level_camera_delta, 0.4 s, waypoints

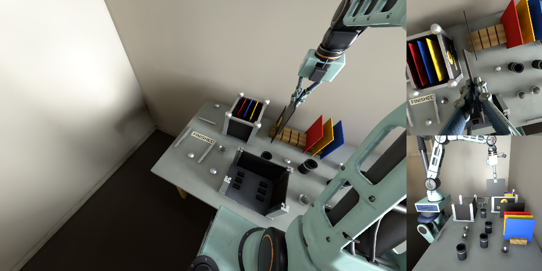R 376 350 448, 7 99 10, 89 -2 -46, 4. Base. Head 28 52. Camera 698, 0 79 62, 100 0 0

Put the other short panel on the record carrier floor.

R387510412500500502496 B500500500
